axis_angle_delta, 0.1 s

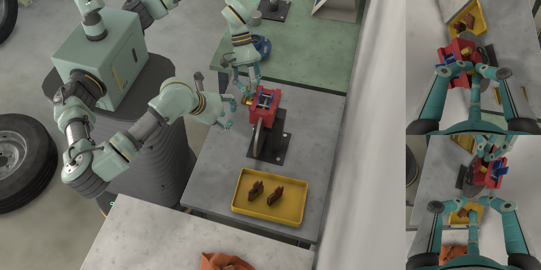R 503 -122 295, 34 51 -79, 94 -15 31, 26, tips 0 -21 146, 18 10 147, -19 10 146. L 530 26 242, 37 -49 -79, -93 -23 -30, 9, tips 0 13 147, 13 -2 145, -12 0 144. Base. Camera 765 -789 1217, -27 51 -82, 93 37 -7

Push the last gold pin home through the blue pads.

right position: 0.0 0.0 0.0; rotation: -0.34 -0.94 -0.06 0.1; thumb: 0.0 0.1 0.0; index: 0.1 0.0 0.0; middle: 0.0 0.0 0.0
left position: -0.6 0.0 -0.1; rotation: 0.47 -0.88 -0.01 0.6; gripper: 0.0; thumb: 0.0 -1.0 -0.4; index: -1.1 0.2 -0.5; middle: 0.9 0.0 -0.4
